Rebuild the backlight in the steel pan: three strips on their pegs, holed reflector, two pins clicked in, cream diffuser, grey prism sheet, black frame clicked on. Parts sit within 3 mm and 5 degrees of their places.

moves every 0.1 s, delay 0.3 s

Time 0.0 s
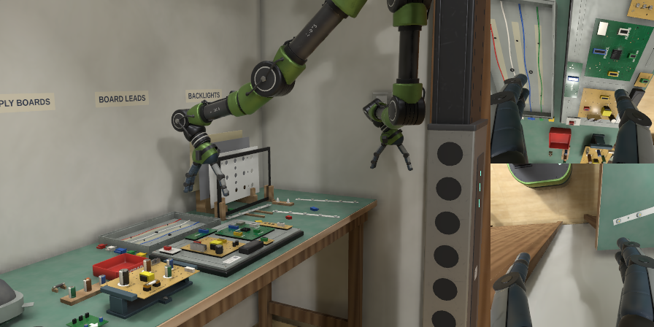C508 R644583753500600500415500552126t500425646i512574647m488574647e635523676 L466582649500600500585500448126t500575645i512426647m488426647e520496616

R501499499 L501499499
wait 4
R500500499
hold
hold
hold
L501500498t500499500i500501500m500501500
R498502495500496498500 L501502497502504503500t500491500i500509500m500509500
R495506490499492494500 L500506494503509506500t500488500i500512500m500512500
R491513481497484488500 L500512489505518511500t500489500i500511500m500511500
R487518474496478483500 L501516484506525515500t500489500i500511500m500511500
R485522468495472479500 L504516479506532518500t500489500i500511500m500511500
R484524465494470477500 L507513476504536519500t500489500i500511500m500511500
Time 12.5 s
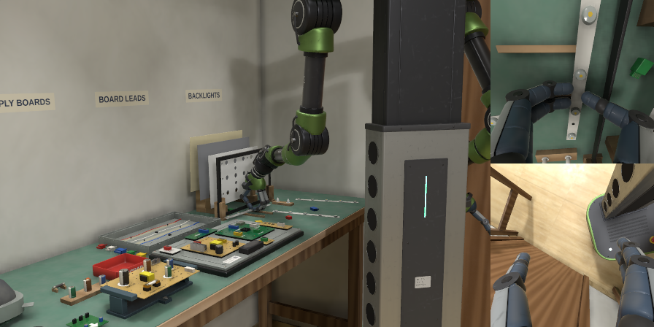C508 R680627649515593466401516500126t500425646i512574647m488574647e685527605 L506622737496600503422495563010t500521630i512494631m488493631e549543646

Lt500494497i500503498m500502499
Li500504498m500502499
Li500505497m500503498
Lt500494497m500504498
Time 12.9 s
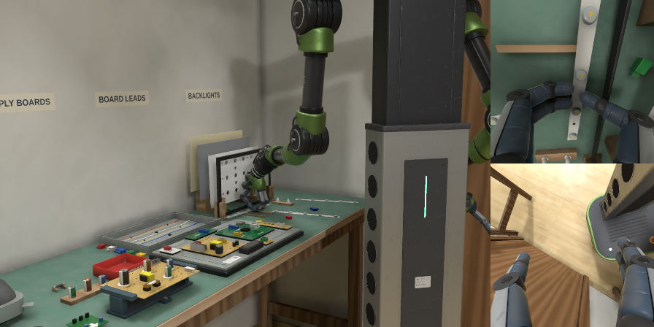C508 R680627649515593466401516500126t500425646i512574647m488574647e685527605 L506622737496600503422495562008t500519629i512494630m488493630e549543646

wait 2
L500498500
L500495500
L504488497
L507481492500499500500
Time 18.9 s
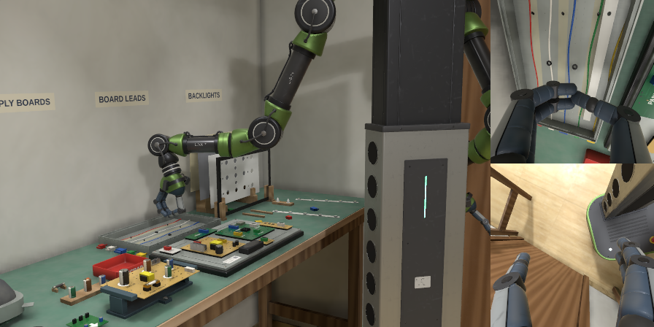C508 R680627649515593466401516500126t500425646i512574647m488574647e685527605 L434605657479597514581525447000t500507629i512497630m488497630e515536642

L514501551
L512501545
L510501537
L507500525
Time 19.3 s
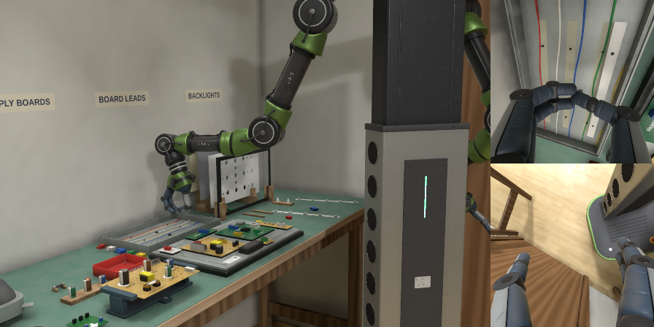C508 R680627649515593466401516500126t500425646i512574647m488574647e685527605 L438606672480597513581524447000t500507629i512497630m488497630e516535647

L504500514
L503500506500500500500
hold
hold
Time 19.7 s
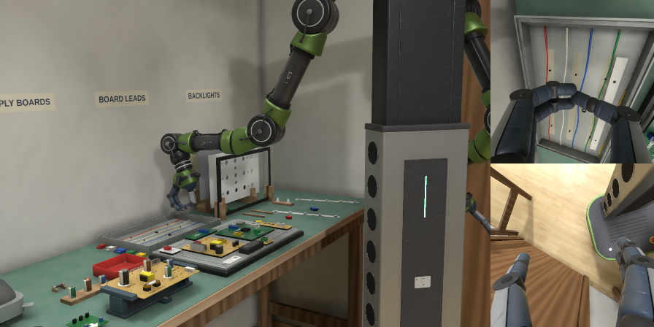C508 R680627649515593466401516500126t500425646i512574647m488574647e685527605 L440606682480597513581524447000t500507629i512497630m488497630e516535650

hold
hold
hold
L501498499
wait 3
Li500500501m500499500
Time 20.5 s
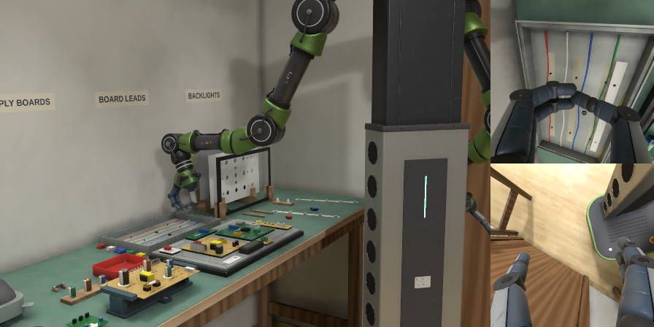C508 R680627649515593466401516500126t500425646i512574647m488574647e685527605 L441607682480597513581524447000t500507629i512497630m488497630e516535650

Lt500513511i500487511m500486511
Lt500539520i500457520m500459520
Lt500560516i500434515m500440516
Lt500554506i500449507m500450507
Li500467497m500469498
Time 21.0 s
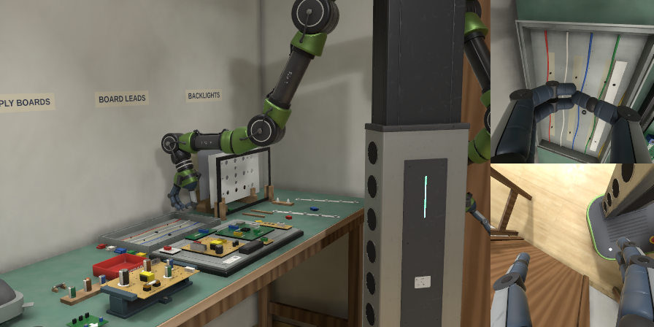C508 R680627649515593466401516500126t500425646i512574647m488574647e685527605 L441606682480597513581524447006t500513635i512491637m488490637e516535650

Lt500514496i500486496m500484496
Lm500490497
hold
L501500500
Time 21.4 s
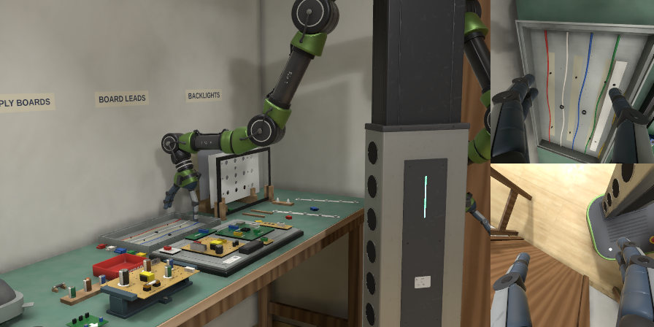C508 R680627649515593466401516500126t500425646i512574647m488574647e685527605 L441606682480597513581524447126t500573646i512429648m488432648e516535650

L501504500
L501508500
L500513500500499500500
L500516500
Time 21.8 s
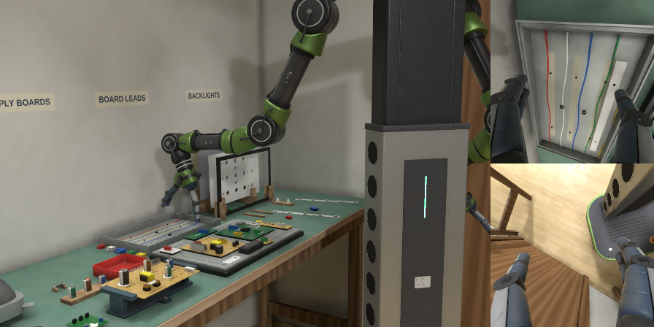C508 R680627649515593466401516500126t500425646i512574647m488574647e685527605 L441606682480597513581524447126t500575645i512426647m488426647e516535650

L500515499
L500512499
L500508499
hold
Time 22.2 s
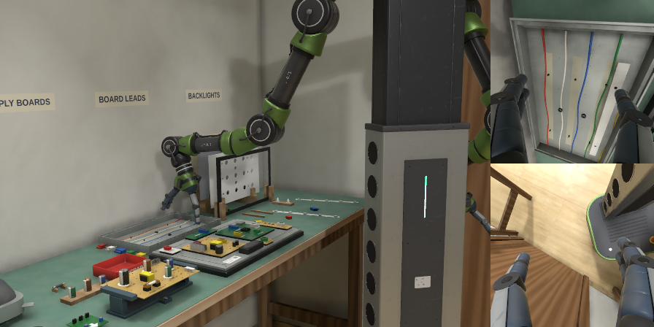C508 R680627649515593466401516500126t500425646i512574647m488574647e685527605 L440611682480597513582524447126t500575645i512426647m488426647e514534651

L501502500
hold
hold
Lt500499501
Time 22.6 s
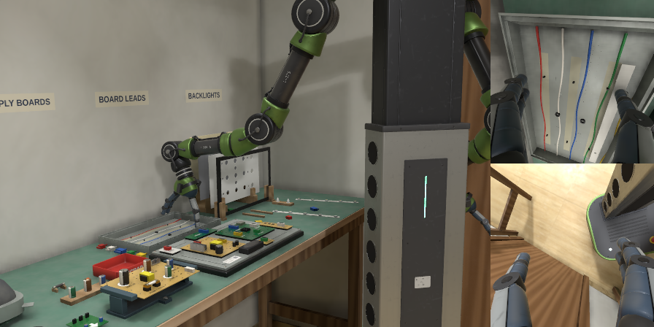C508 R680627649515593466401516500126t500425646i512574647m488574647e685527605 L440613682480597513582524447126t500575645i512426647m488426647e514534651

hold
hold
L499501501
L496501502
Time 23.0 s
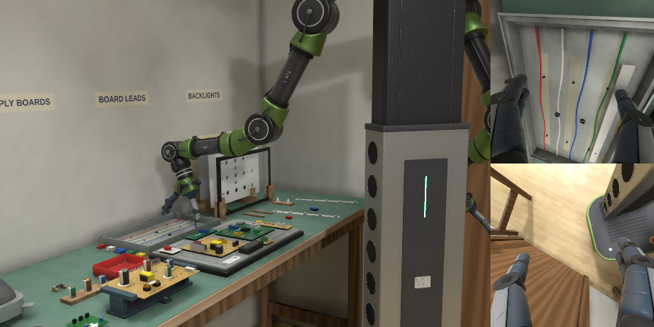C508 R680627649515593466401516500126t500425646i512574647m488574647e685527605 L440613682480597513582523447126t500576645i512426647m488426647e514533651

L494501504
L492501505t500498501
L490501506
L489501507t500496501
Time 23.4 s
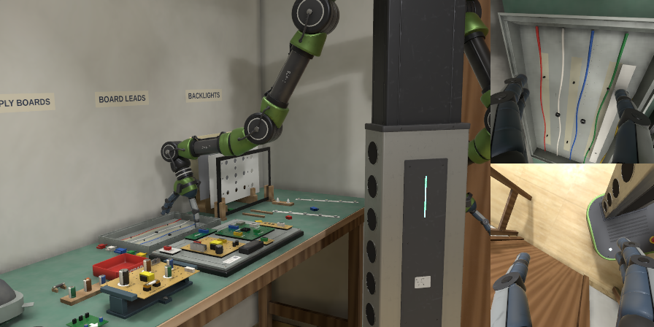C508 R680627649515593466401516500126t500425646i512574647m488574647e685527605 L440613683480597512582523447126t500577645i512426647m488426647e512533652

L489501507
L489500507t500495502
L491500506
L493500505501501501500t500498501
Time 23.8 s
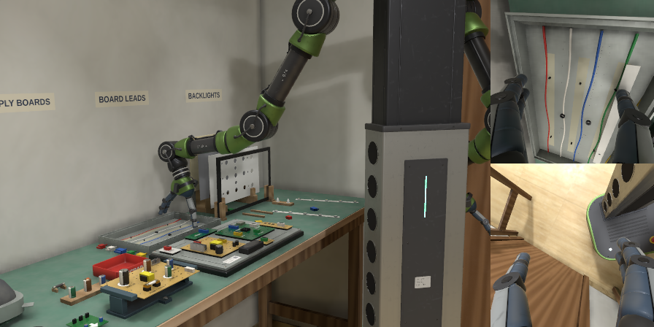C508 R680627649515593466401516500126t500425646i512574647m488574647e685527605 L437614684481597512582523447126t500577645i512426647m488426647e508530654

hold
Lt500501499
L500499500t500502499
hold
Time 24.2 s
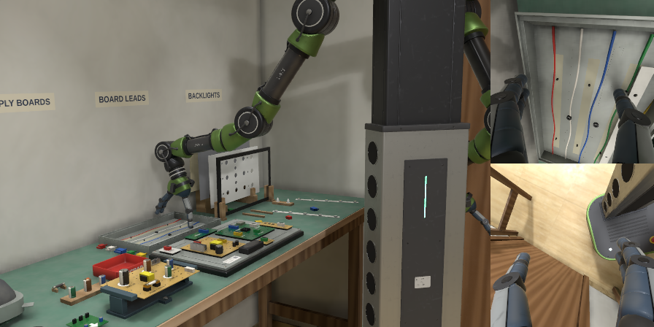C508 R680627649515593466401516500126t500425646i512574647m488574647e685527605 L434614686480597513581524447126t500573646i512426647m488426647e505528655

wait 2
L500496496
L498492490499499499500
L497491477498499498500
L496493464498499497500
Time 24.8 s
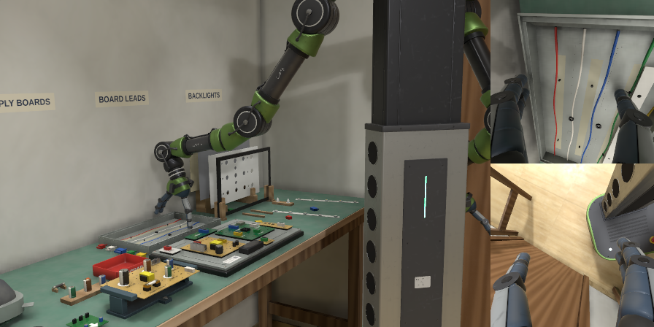C508 R680627649515593466401516500126t500425646i512574647m488574647e685527605 L433614687480597513581524447126t500575645i512426647m488426647e505528655

L496497453497500496500
L496500449497500495500
L496504452496500495500
L497507460496500495500
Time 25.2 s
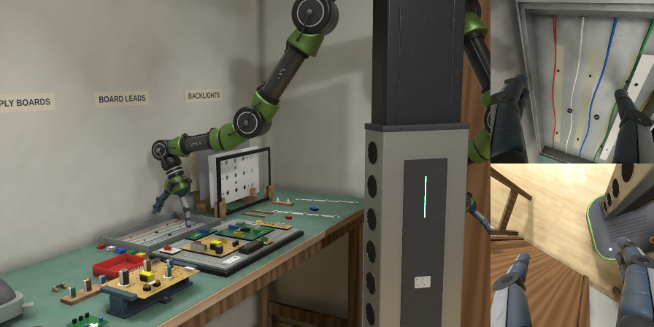C508 R680627649515593466401516500126t500425646i512574647m488574647e685527605 L432612679482598512582521447126t500575645i512426647m488426647e505529652

L498510472497500496500
L499511484
L500509492
L500508496
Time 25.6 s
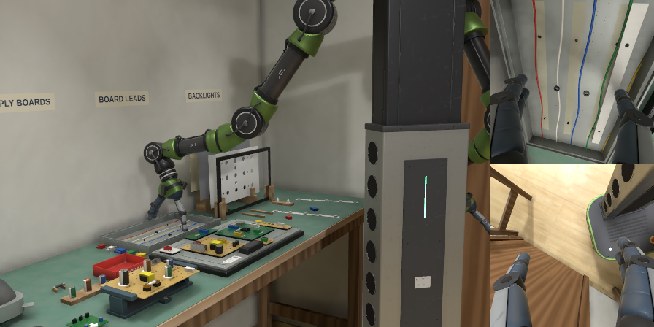C508 R680627649515593466401516500126t500425646i512574647m488574647e685527605 L431613665487599508583515446126t500575645i512426647m488426647e502527648

hold
hold
L501500500
hold
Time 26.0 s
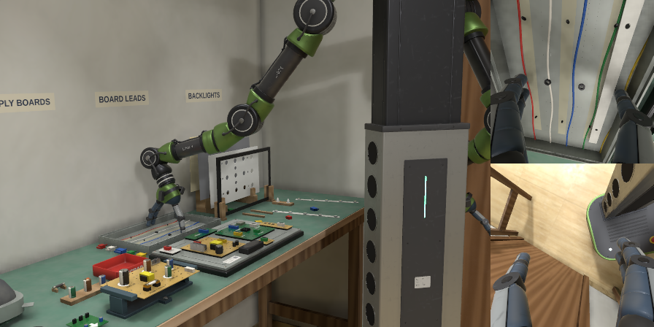C508 R680627649515593466401516500126t500425646i512574647m488574647e685527605 L431617662489599507583513446126t500575645i512426647m488426647e499526648

L501500500500500500500
hold
hold
hold
hold
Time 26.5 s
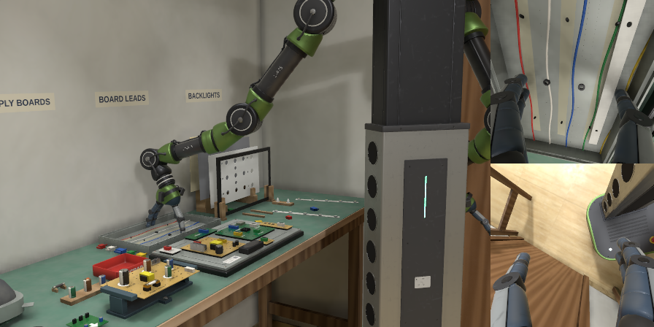C508 R680627649515593466401516500126t500425646i512574647m488574647e685527605 L430617662489599507583513446126t500575645i512426647m488426647e499525648

L500499501
L498498502
L497498503t500500501
L496497503501500502500
L496497503
L496498502502500502500
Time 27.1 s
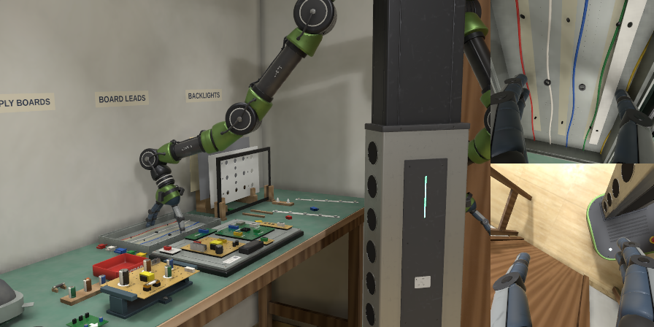C508 R680627649515593466401516500126t500425646i512574647m488574647e685527605 L430617662490599507583512446126t500576645i512426647m488426647e498525648

hold
L499499501t500499500
L500499500500500501500
Lt500498500
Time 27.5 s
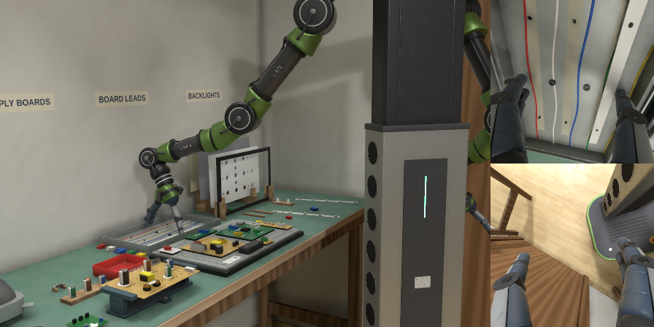C508 R680627649515593466401516500126t500425646i512574647m488574647e685527605 L429616663488599508583515446126t500576646i512426647m488426647e497524648

hold
L501499500
hold
hold
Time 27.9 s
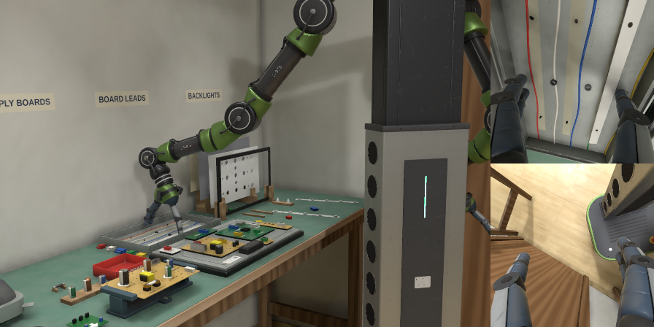C508 R680627649515593466401516500126t500425646i512574647m488574647e685527605 L428616663487599508583515446126t500575646i512426647m488426647e498525649

L500499501501500501500
L498498502
L496497503502500502500
L495497503502500502500
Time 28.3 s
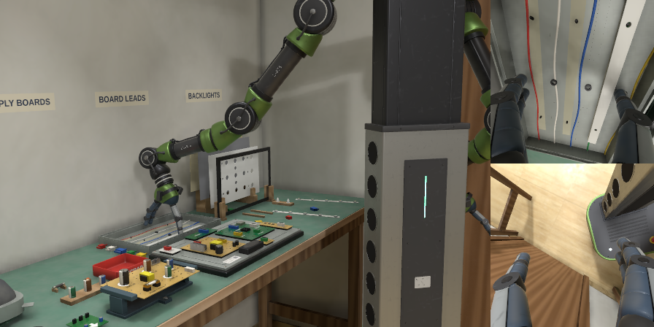C508 R680627649515593466401516500126t500425646i512574647m488574647e685527605 L428616663487599508583515446126t500574646i512426647m488426647e498525649

L495497503502500503500
L495497503502500503500t500500499
L496497503t500501500
Lt500501500
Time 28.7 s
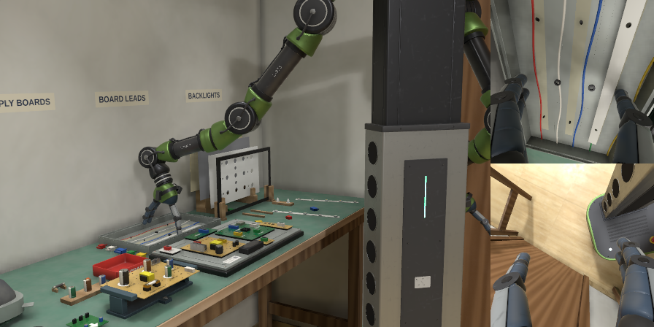C508 R680627649515593466401516500126t500425646i512574647m488574647e685527605 L427616664485598510583518447126t500575646i512426647m488426647e498525648

hold
hold
hold
L503499499t500492500i500508500m500508500
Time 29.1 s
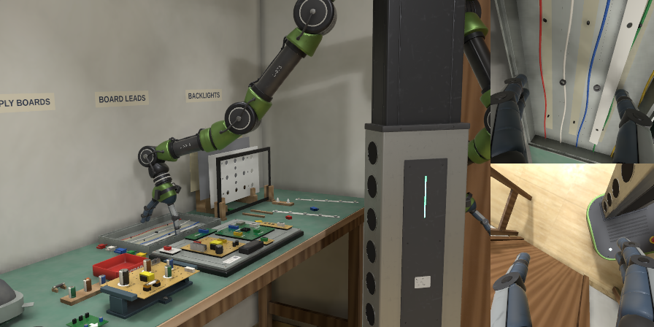C508 R680627649515593466401516500126t500425646i512574647m488574647e685527605 L425615665484598511582520447126t500576645i512426647m488426647e498525648

L504498498t500488500i500512500m500512500
L506495496t500488500i500511500m500512500
L507492496t500489500i500510500m500511500
L507491496t500504500i500511500m500511500
